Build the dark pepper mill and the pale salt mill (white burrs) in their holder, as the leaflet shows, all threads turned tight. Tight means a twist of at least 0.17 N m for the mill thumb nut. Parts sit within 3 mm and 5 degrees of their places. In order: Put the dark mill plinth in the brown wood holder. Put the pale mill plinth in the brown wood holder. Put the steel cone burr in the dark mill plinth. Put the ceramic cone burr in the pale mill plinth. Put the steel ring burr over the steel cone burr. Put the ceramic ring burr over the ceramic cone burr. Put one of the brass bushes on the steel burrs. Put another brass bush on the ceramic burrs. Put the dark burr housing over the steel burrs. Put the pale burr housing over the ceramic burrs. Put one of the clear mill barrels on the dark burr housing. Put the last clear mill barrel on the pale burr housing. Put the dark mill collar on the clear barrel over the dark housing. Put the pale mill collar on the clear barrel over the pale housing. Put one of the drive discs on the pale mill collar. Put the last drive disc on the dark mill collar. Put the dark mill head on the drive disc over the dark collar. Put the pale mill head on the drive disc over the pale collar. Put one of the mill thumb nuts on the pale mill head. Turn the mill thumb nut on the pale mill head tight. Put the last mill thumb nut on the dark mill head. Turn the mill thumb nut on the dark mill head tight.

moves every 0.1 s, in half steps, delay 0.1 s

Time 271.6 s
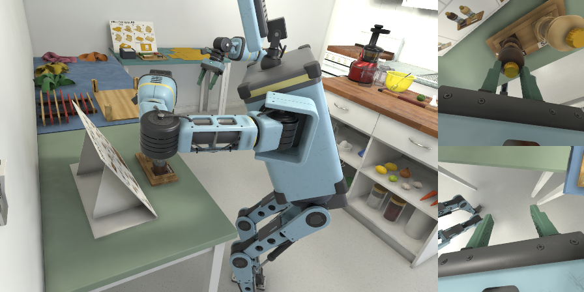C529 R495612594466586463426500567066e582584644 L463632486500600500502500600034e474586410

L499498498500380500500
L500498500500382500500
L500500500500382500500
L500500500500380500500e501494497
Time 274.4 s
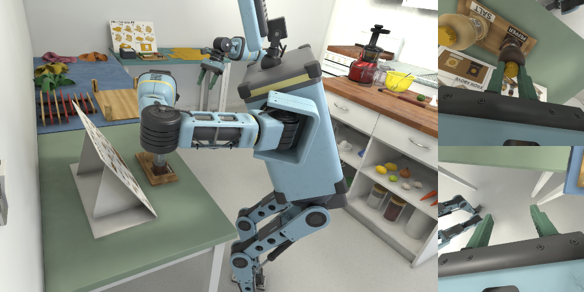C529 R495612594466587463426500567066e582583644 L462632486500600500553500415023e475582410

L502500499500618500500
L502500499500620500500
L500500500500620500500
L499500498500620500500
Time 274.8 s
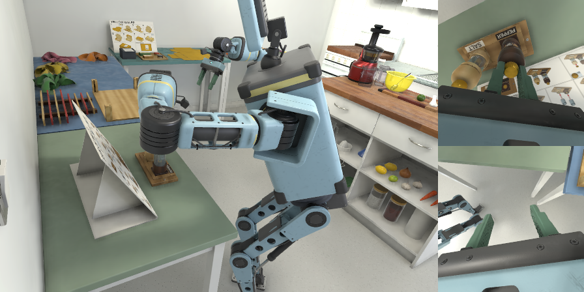C529 R495612594466586463426500567066e582583644 L463632486500600500469500405023e474583410

L499500498500620500500e500500500
L499500498500620500500
L500500500500620500500
L500500500501620502500
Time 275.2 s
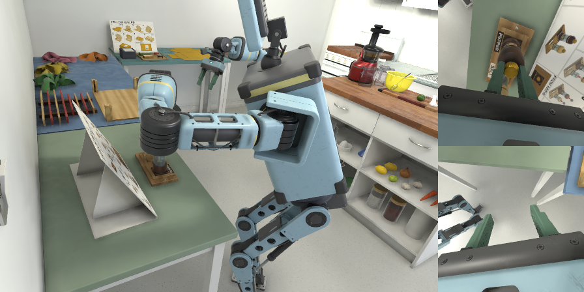C529 R495612594466586463426500567066e582584644 L462632486500600500407500464023e474584410

L500500500501620502500e500500500
L499500498500620500500
L499500498500620500500
L500500500500620500500
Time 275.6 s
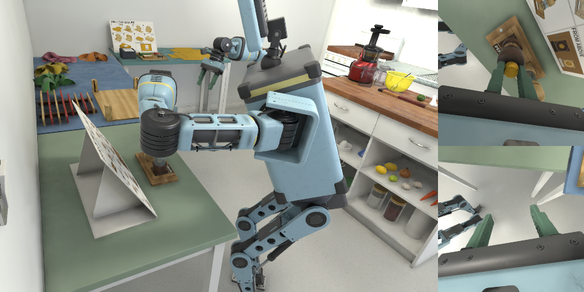C529 R495612594466586463426500567066e582584644 L462632486500600500413500550023e474585410

L500502500500620500500e500500500
L500500500500620500500
L500500500500620500500
L500500500500618500500
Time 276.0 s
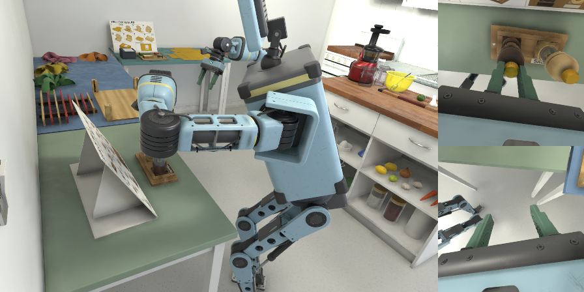C529 R495612594466586463426500567066e582584644 L462632486500600500484500599023e474586410

L500500500500620500500
L500500500500620500500e500500500
L500500500500620500500
L500500500500620500500
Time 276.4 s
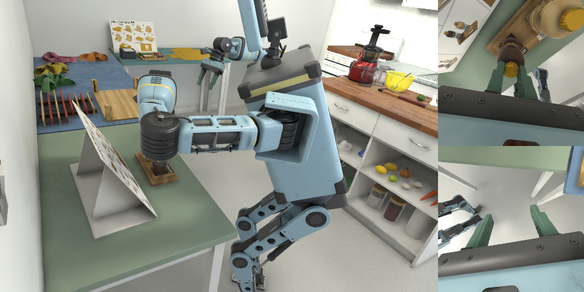C529 R495612594466586463426500567066e582584644 L463632486500600500566500575023e474586410

L500500500500594500500
L500500500500548500500
hold
hold
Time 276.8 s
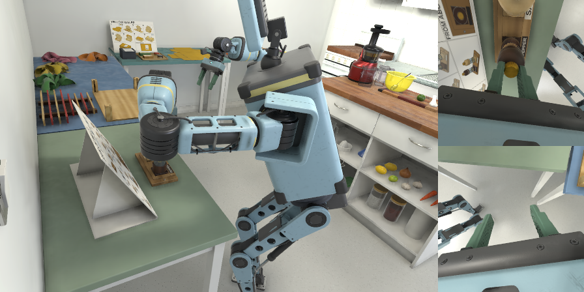C529 R495612594466587463426500567066e582584644 L462632486500600500595500530023e474587410

hold
L500500500500500500510
hold
hold
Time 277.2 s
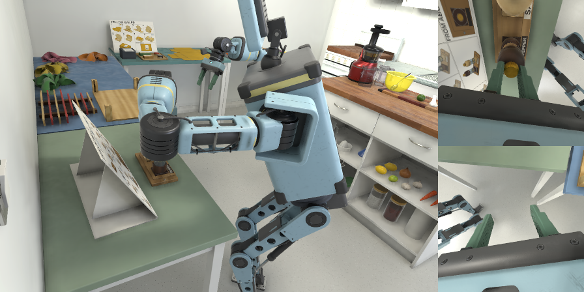C529 R495612594466586463426500567066e582584644 L462632486500600500595500530033e474587410

hold
L500500500500474500500
L500500500500430500500e500492500
L500500500500400500500
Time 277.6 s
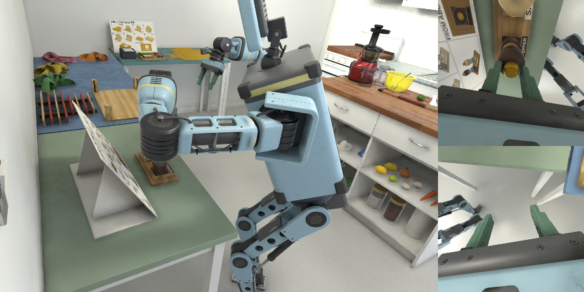C529 R495612594466586463426500567066e582584644 L462632486500600500590500544033e474587410

L500500500500390500500
L500500500500390500500
L500500500500390500500
L500500500500388500500e501492497
